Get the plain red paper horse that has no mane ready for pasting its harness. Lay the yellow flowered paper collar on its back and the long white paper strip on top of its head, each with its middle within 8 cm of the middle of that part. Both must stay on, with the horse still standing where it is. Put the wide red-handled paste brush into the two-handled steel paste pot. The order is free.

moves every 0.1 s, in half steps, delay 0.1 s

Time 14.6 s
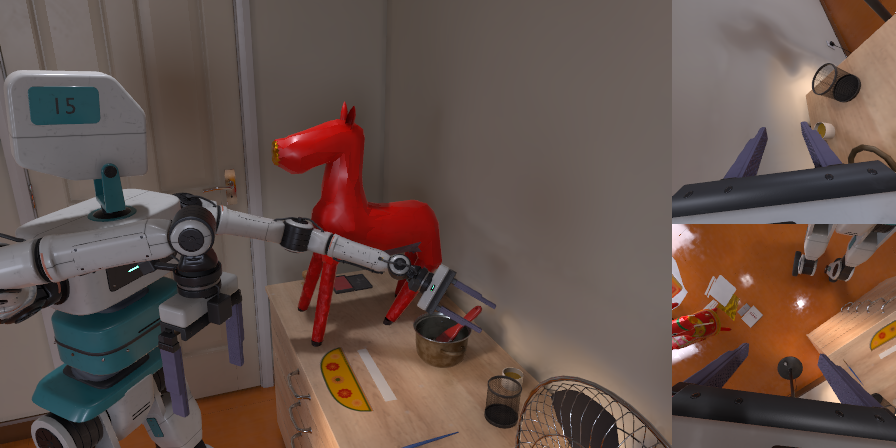C522 R448640435500600500544500590128e374585428 L595693570584537459450582471063e468649613

L470516469437490521500
L468516469438488521503
L464516472440488524500
L463516475441488527505
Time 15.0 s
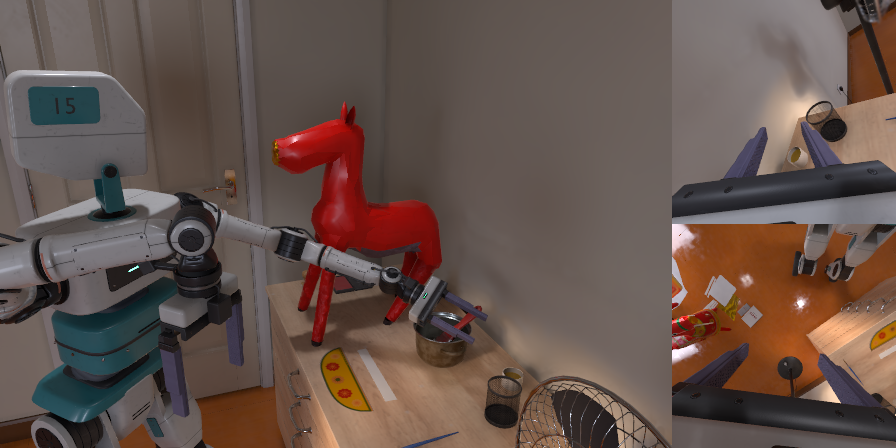C522 R448640435500600500544500590128e374585428 L590696564583529452444554437063e464658617

L461518479442488527500
L459520480442488529500
L456520481443488530500
L455518483445486531503
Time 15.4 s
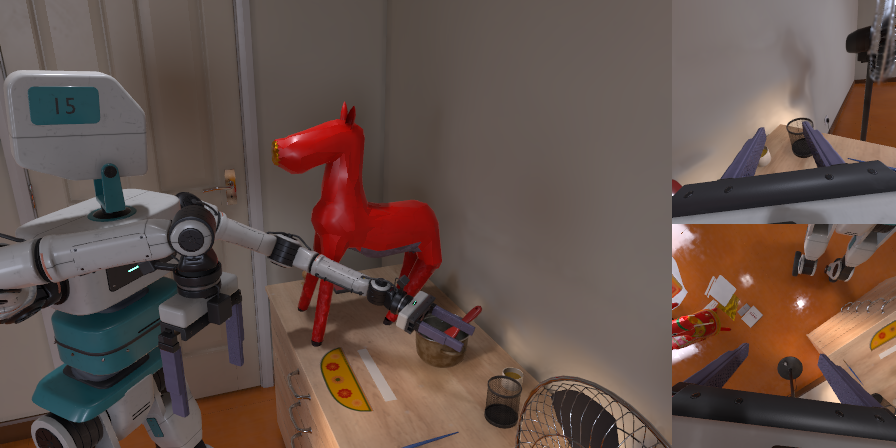C522 R448640435500600500544500590128e374585428 L581700559582524448445508417068e458665622

L454518485444486533500
L452520486446486535500
L450520489447484536500
L449520491449482537504
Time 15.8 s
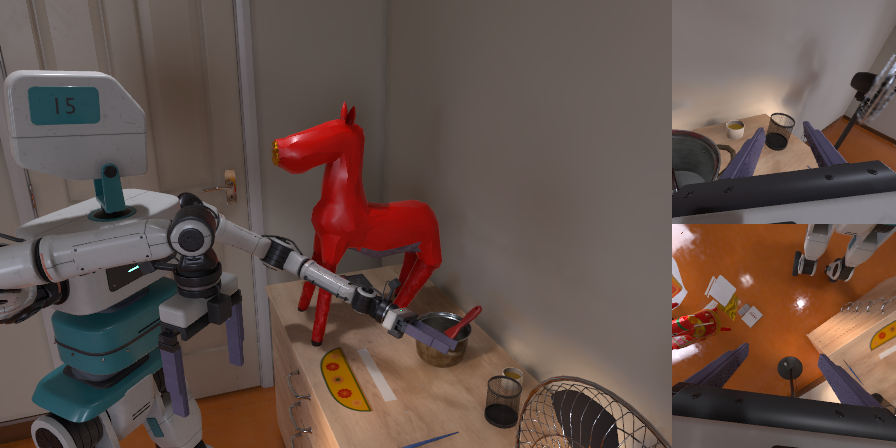C522 R448640435500600500544500590128e374585428 L569705556582523447461454420071e452669627

L450520494449482537500
L450520494448482539500
L448520495450480539500e465524515
L449518497453478538503e461528514
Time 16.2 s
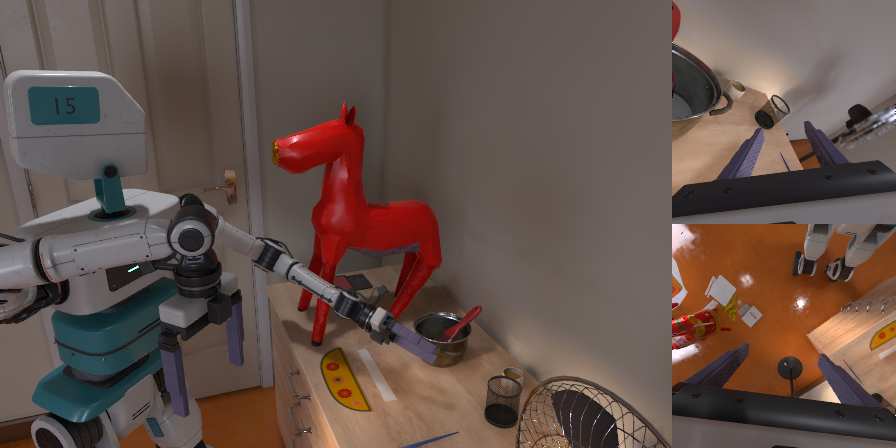C522 R448640435500600500544500590128e374585428 L559709554582526449487422439075e445673632

L448520499455476539500e461528509
L448520499455474539500e460528507
L449518502457474540500e458528501
L448520504457472540504e456532496
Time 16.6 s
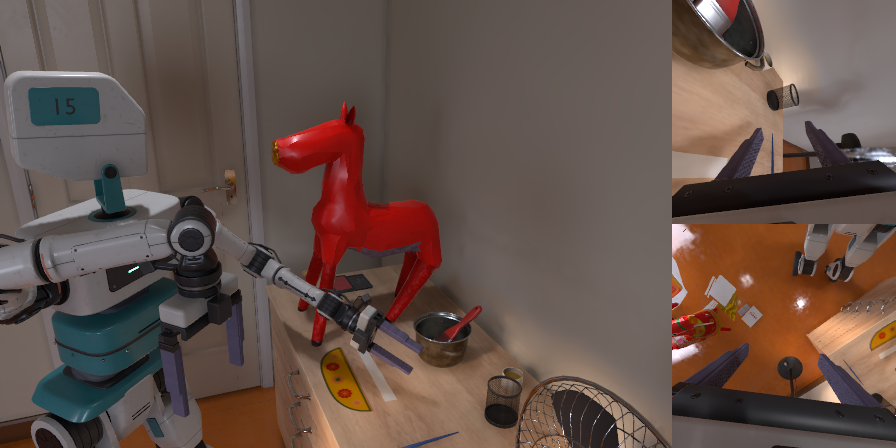C522 R448640435500600500544500590128e374586428 L548713554582534454522407471078e436679635

L449518506458468541500e455534489
L449518506460466542500e455536483
L449518506461464540500e456536476
L450520509462462538500e454538469
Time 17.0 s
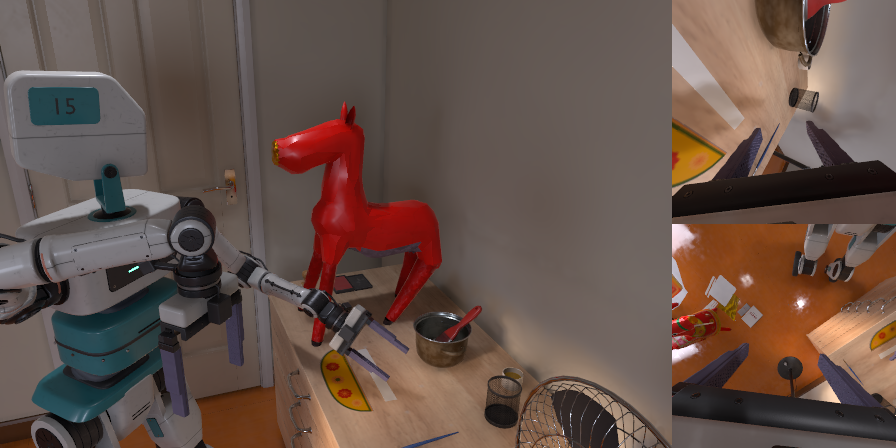C522 R448640435500600500544500590128e374586428 L535717556579547461556419515082e426687633

L452518510464460537500
L452516510466458538503
L451516512469456537500
L452518514472454536500
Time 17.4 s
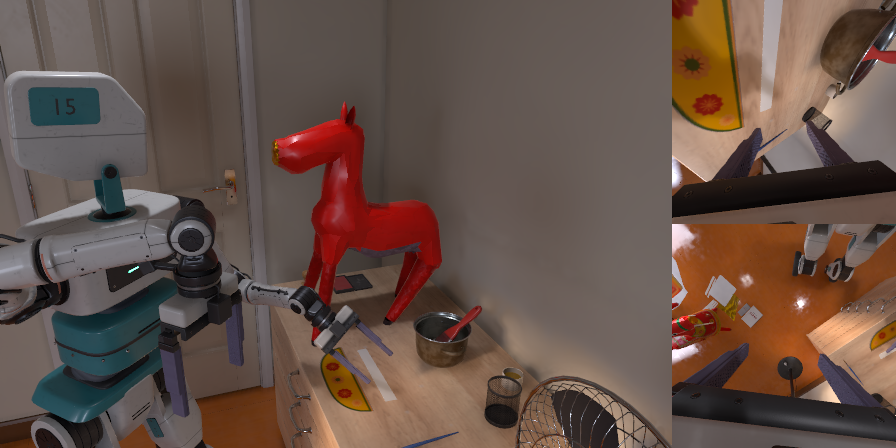C522 R448640435500600500544500590128e374586428 L524721558574560470565446554083e417695625

L455516513472450534500
L455516513475448533500
L454518515477448534500
L458516517478446532500
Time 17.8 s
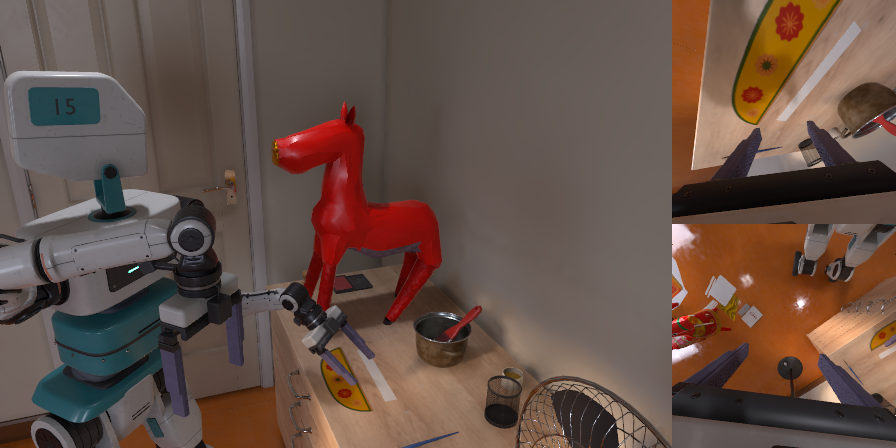C522 R448640435500600500544500590128e374586428 L513725561565574483548477584085e409701611

L460516517481442529500
L460518517485442529500
L463520519489444526500
L468522519492446525500
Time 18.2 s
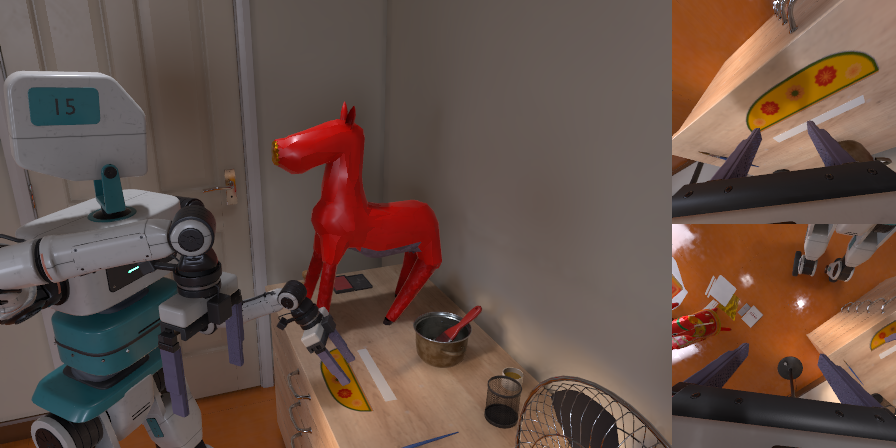C522 R447640435500600500544500590128e374586428 L504729566552585497510497599085e406703596

L473524517494452519500e508494457
L481526514497460516500e509494474
L491530511500472511500e510496487
L498528510499482506500e510500502
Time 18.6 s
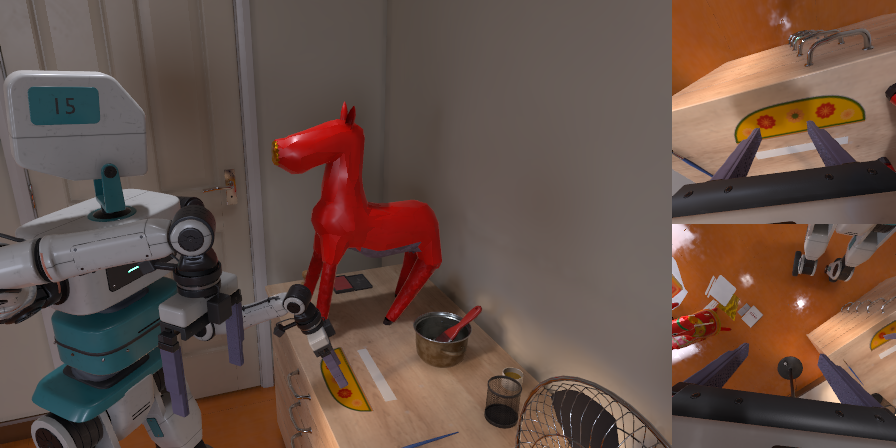C522 R447640435500600500544500590128e374585428 L499734569540591508479501598085e407702586

L502516505e508500508
hold
L500500500500500500500
hold
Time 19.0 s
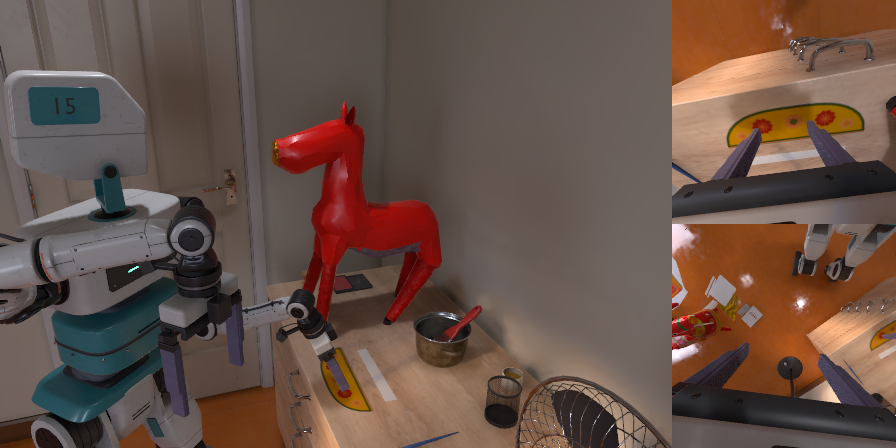C522 R448640435500600500544500590128e374586428 L499738570536593511471500596085e408702587

L501504498
L505518498499502502500
L508528497
L508526497
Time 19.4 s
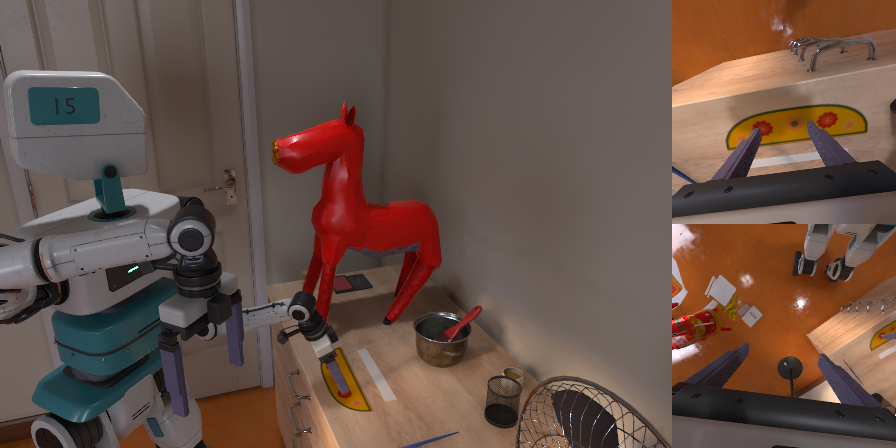C522 R447640435500600500544500590128e374586428 L499740570535593511471500596085e408702587

L503522497
hold
L500518500
L500516500
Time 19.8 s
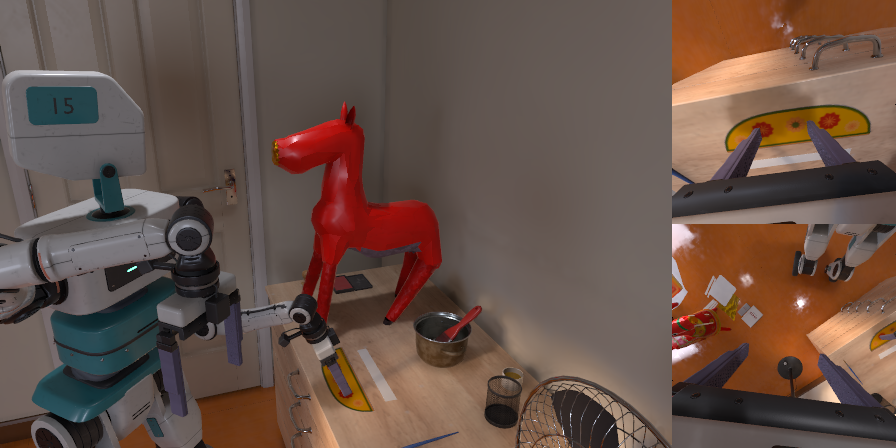C522 R447640435500600500544500590128e374585428 L500741569536593511471500596085e409702586

L500514500
hold
hold
L500514500500500500493
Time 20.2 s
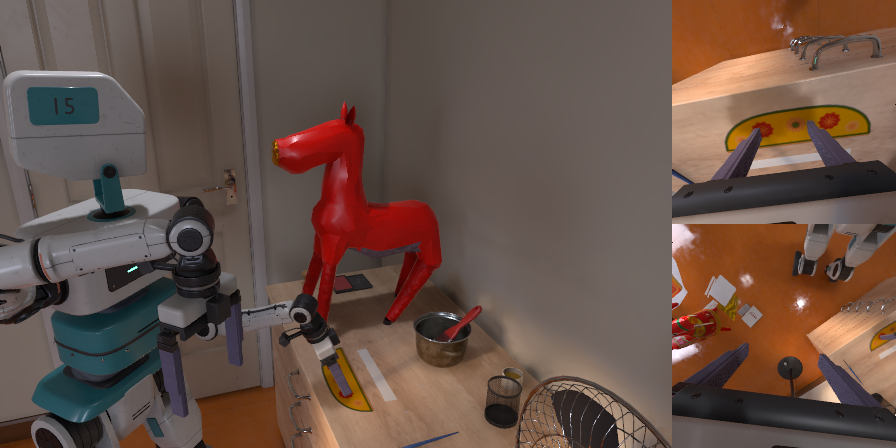C522 R447640435500600500544500590128e374586428 L500741569536593511471500596085e409702586

hold
hold
L500514500499500502504
L497514501499500502493
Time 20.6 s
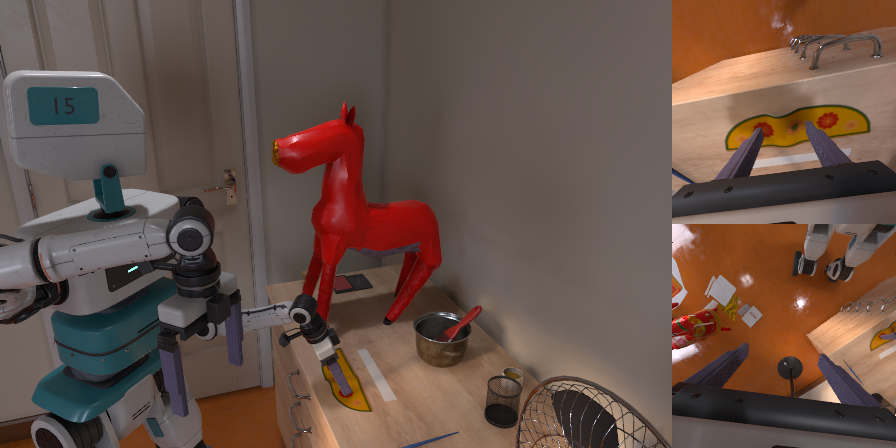C522 R447640435500600500544500590128e374586428 L500741569536592511471500596078e409702586

hold
hold
L497514501499500502493
L497514501499500502493
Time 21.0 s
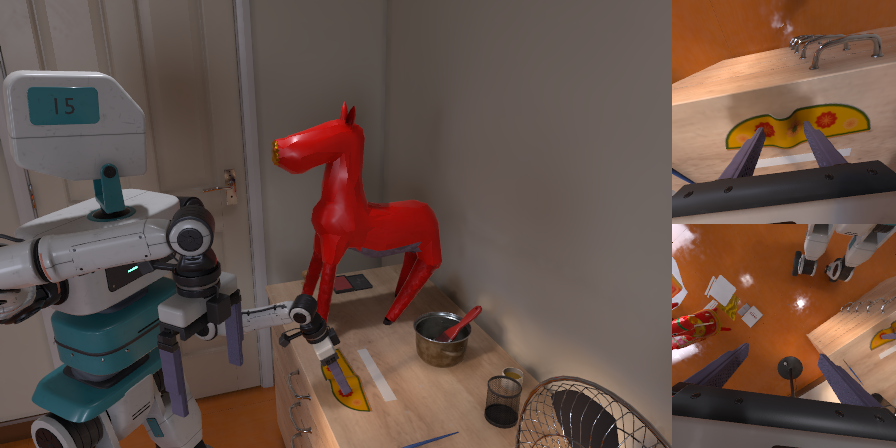C522 R447640435500600500544500590128e374586428 L500741569536592511471500596069e409702586

L498514499499500502493
L498514499499500502493
L497514501499500502493
L497514501499500502493
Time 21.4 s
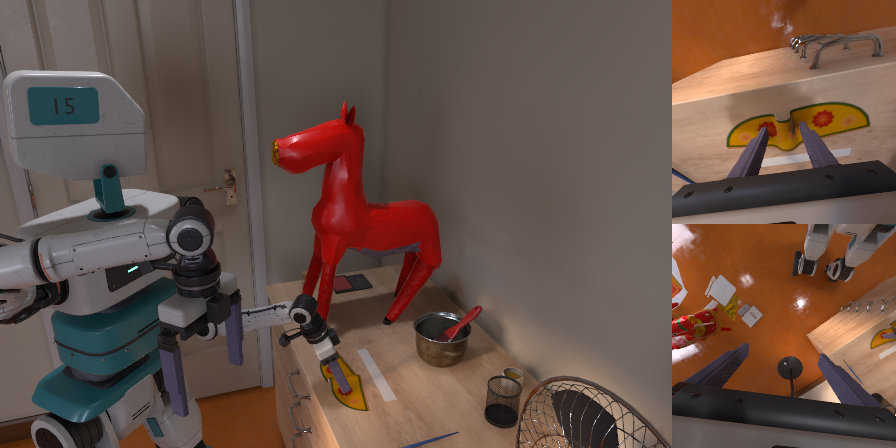C522 R447640435500600500544500590128e374586428 L500741569537592511471500596055e409702586

L497514501499500502493
L496514500499500502493
L496514500499502502493
L496514498500502504493
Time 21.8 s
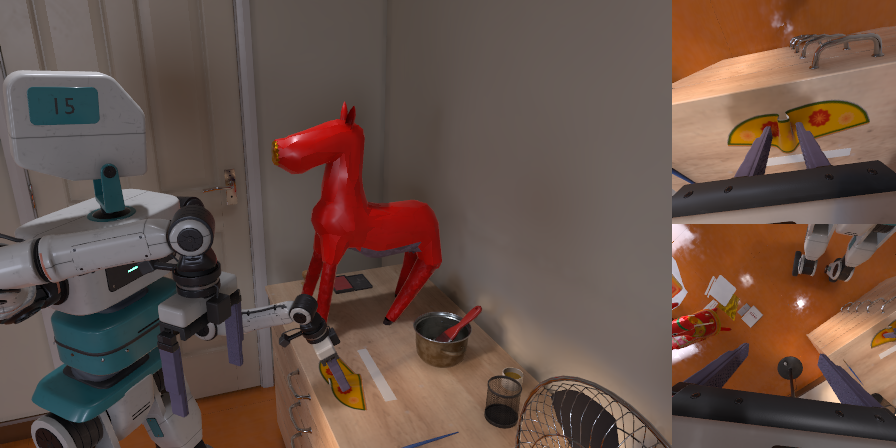C522 R447640435500600500544500590128e374586428 L500741570537592511471500596042e409702586

L496514498500500504493
L496514500499500502493
hold
L497514503501500503493
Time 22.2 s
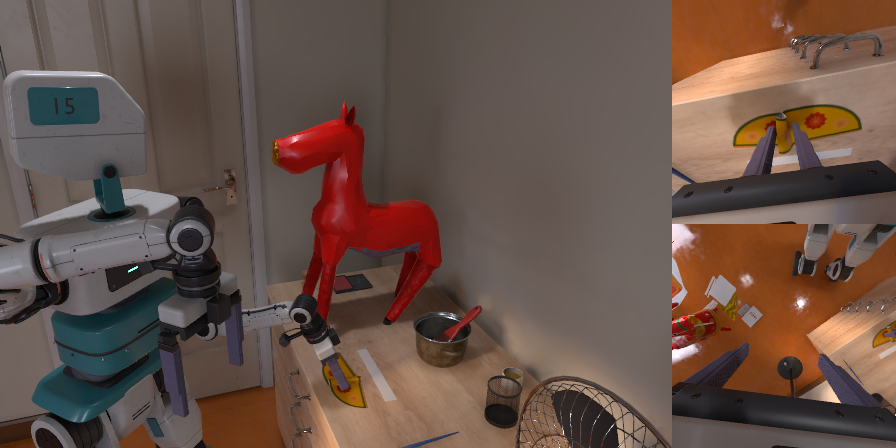C522 R447640435500600500544500590128e374586428 L500741569537592510472500596031e409702586

hold
L497514501499500502493
hold
L495514502501500503493
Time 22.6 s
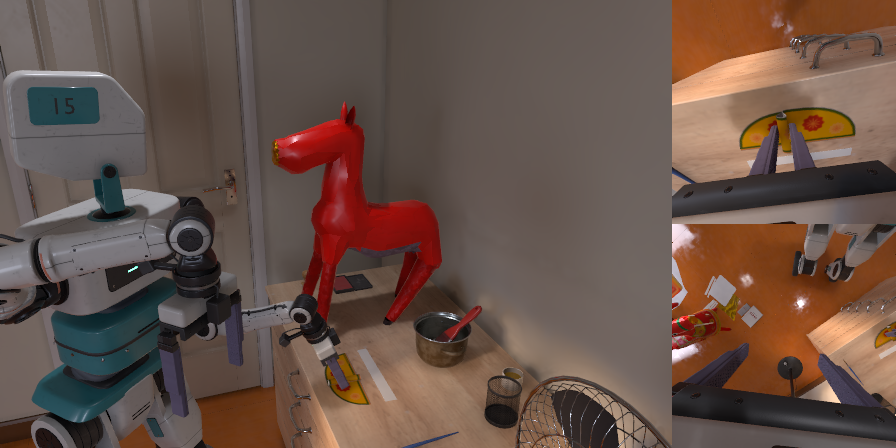C522 R447640435500600500544500590128e374586428 L501741569537592510472500596021e409702586

hold
L497514503501500503493
L497512503
L497510503498500504495
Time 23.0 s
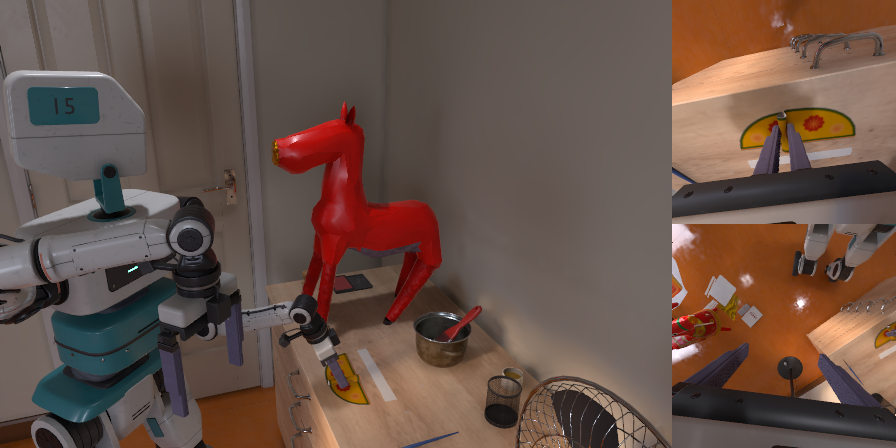C522 R447640435500600500544500590128e374586428 L501741569537592511472500596014e409702586

L497508503
L497506503501500503497
L497504503
L497504501500500500497
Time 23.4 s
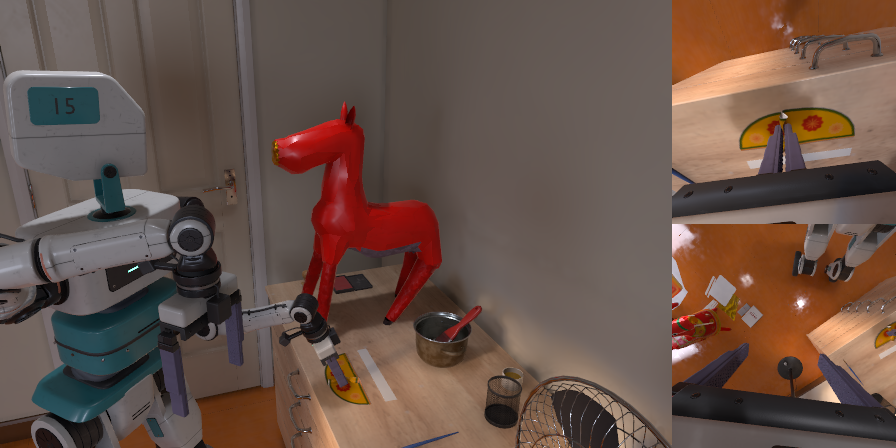C522 R447640435500600500544500590128e374586428 L500741569536593510472500596005e409702586

L498502499
L498502499499500502500
hold
hold
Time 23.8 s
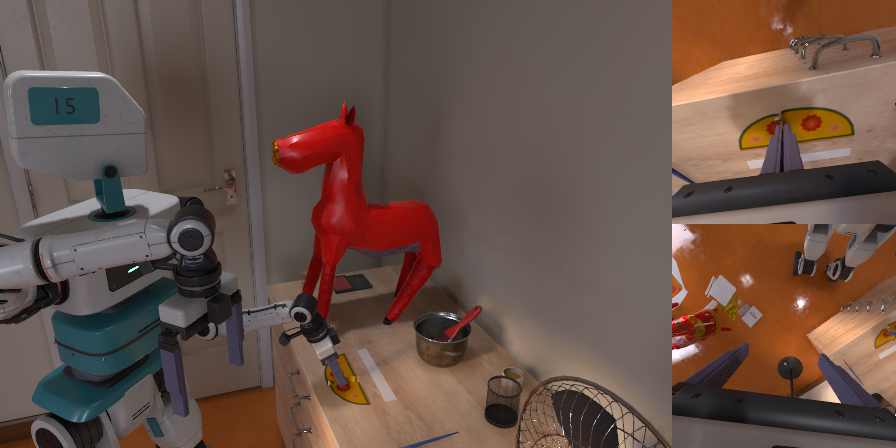C522 R447640435500600500544500590128e374586428 L500741569536593510472500596002e409702586

L499476497501498498504
L498446495500498496500
L503416497499496487500
L512396503501494477500
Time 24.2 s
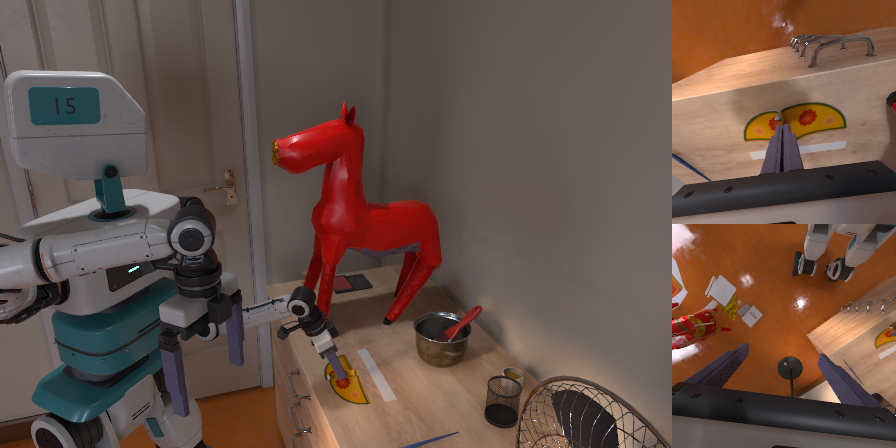C522 R448640435500600500544500590128e374586428 L500735569537592510471501596002e410702585

L521384511503492468500
L527380523506492466500
L535380530511494465500
L540382535514494467500e544492515
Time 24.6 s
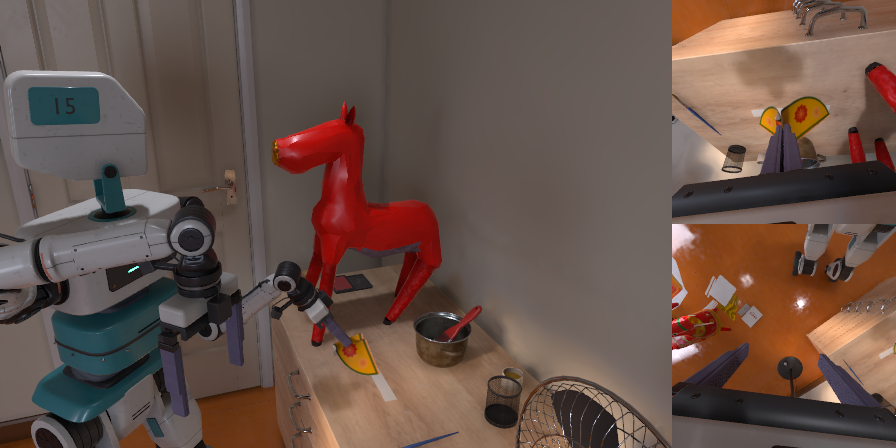C522 R447640435500600500544500590128e374586428 L505707572558580516467506594002e412701585

L542384538519494471500e558486517
L546384540524496475500e565480506
L547386542528496480500e558474473
L547390542531496485500e548470440
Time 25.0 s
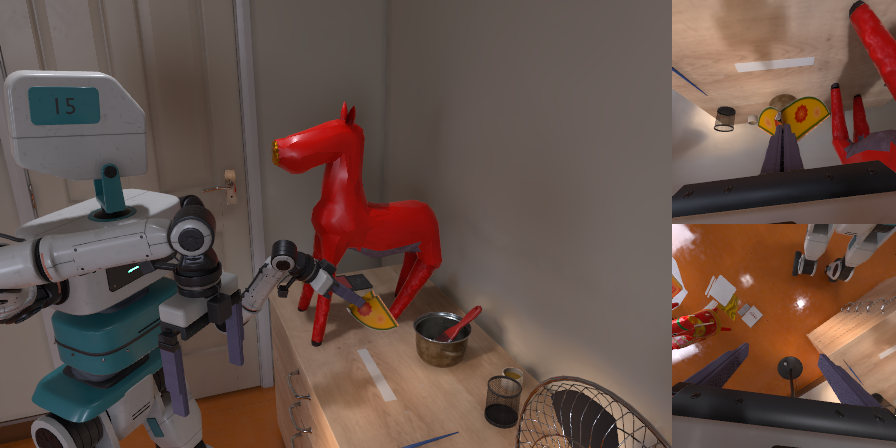C522 R448640435500600500544500590128e374586428 L514681581572563529464498593002e424698587

L548392545532496492500e552460435
L549394547534494497500e564452453
L548396549534494502500e569444462
L548396551534494506500e574438480
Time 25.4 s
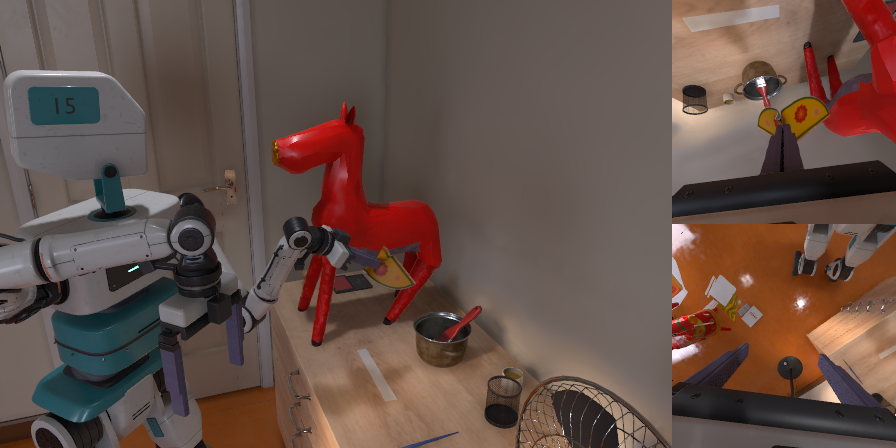C522 R448640435500600500544500590128e374585428 L525657591573550545460478589002e437689575

L548398551535494511500e573430482
L550402556535492515500e570422489
L549406558532492521500
L546408566529490523500
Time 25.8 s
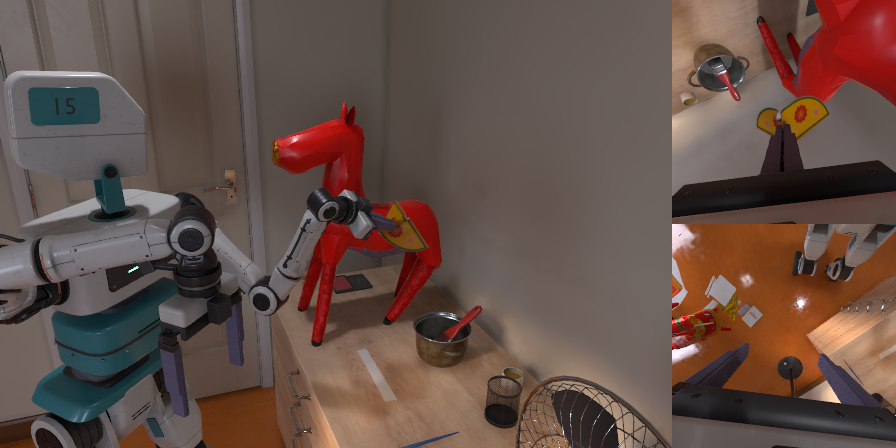C522 R448640435500600500544500590128e374586428 L536635603565544562460451577002e453673570

L543414571523488527500
L544420576520488530500
L538430584511486531500
L532442592503484529500
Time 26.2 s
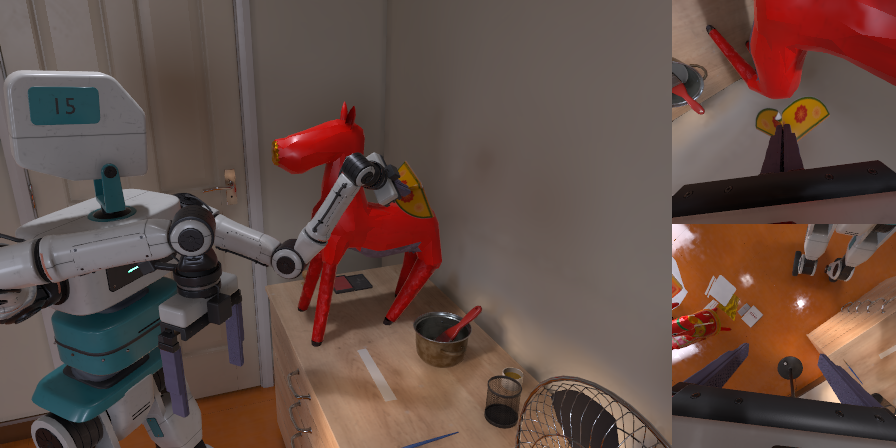C522 R448640435500600500544500590128e374585428 L545616619548546575466431564002e468650576

L521460596492484525500
L513478597483484519500
L504494596477484512500
L495508596473482506500
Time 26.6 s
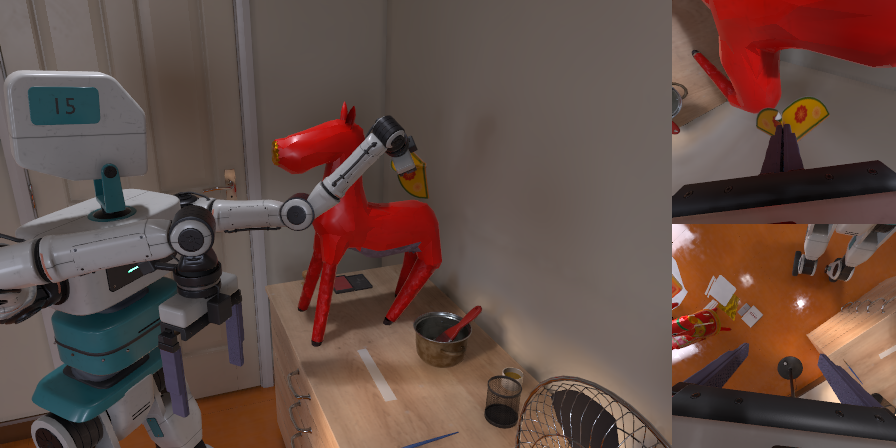C522 R448640435500600500544500590128e374586428 L549608640528559576470430565002e473621586

L489518591474484500500
L485522581477488497500
L489532556481494498500
L494546530481498498500
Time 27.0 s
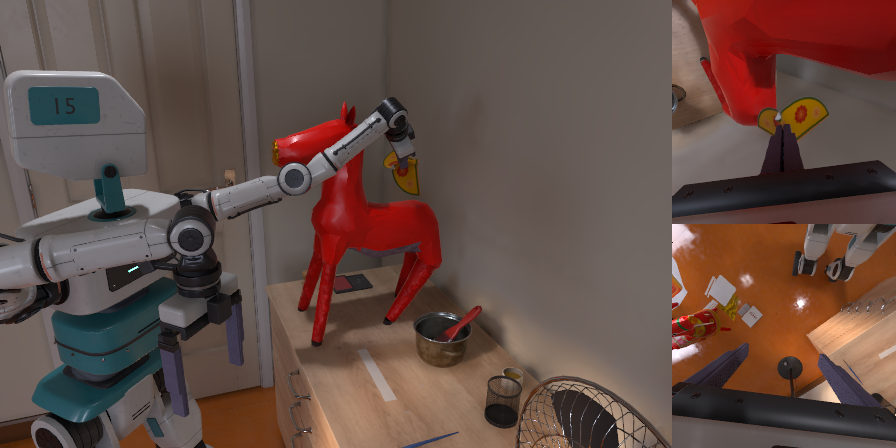C522 R447640435500600500544500590128e374586428 L546612659520572567463442573002e471604600

L498556510482498501500
L500562500482500501500
L499562497484500502500
L499560502486500503500
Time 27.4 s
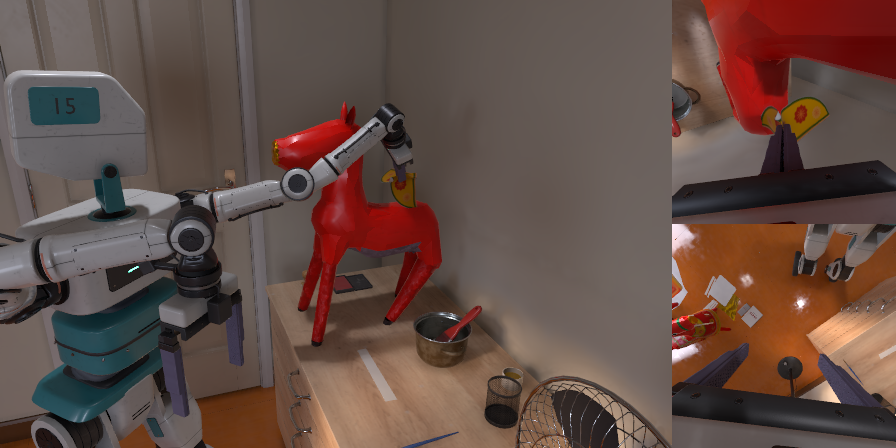C522 R448640435500600500544500590128e374586428 L546623661519580557463452579002e472609604

L498560504487500501500
L498558506489500500500
L498552504493500501500
L498542504496500500500
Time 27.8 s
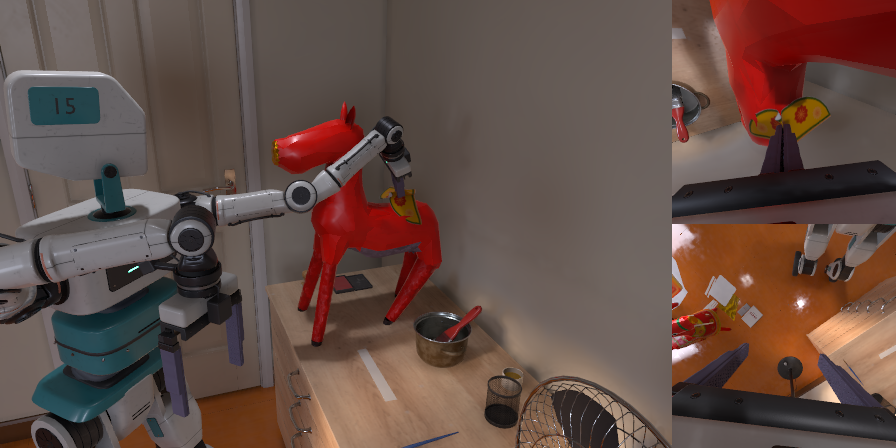C522 R448640435500600500544500590128e374586428 L546636662519585549464459584002e473618606

L497524501
L498508499
hold
L500500500
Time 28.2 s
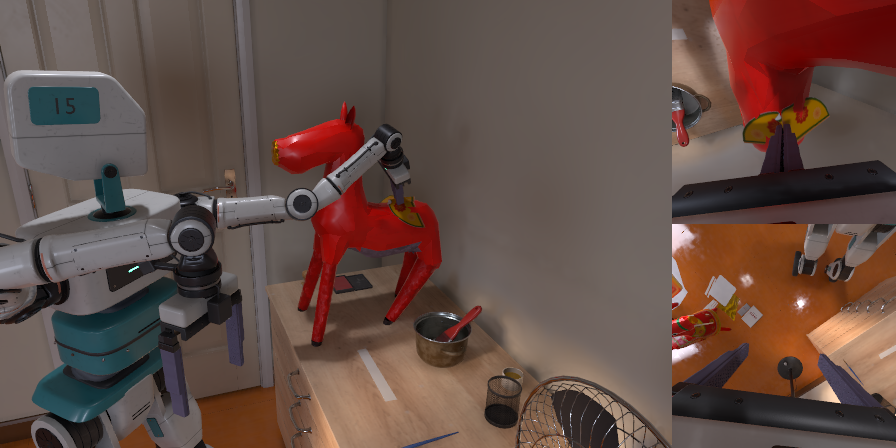C522 R448640435500600500544500590128e374586428 L545642662519586548464461585002e473624606

L502500501500500500540
L502500501500500500540
L500498500500500500540
L498498499500500500540
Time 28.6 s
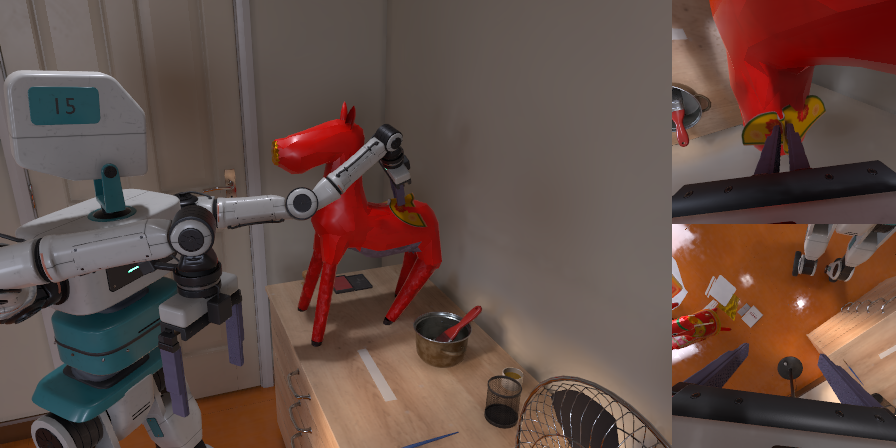C522 R448640435500600500544500590128e374586428 L545642662519586548464461585023e473623606

L500500500500500500540
L500502500500500500540
L500500500500500500540
L500500500500500500521
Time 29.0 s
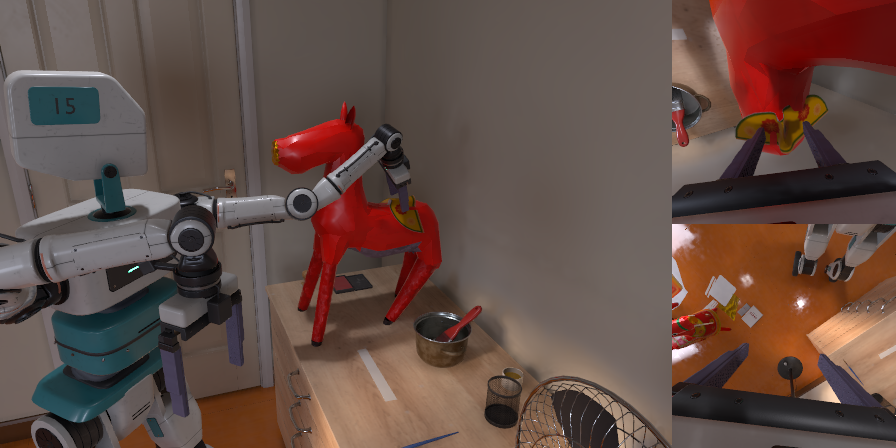C522 R448640435500600500544500590128e374586428 L545642662519586548464461584080e473623606

hold
hold
L501498498
hold
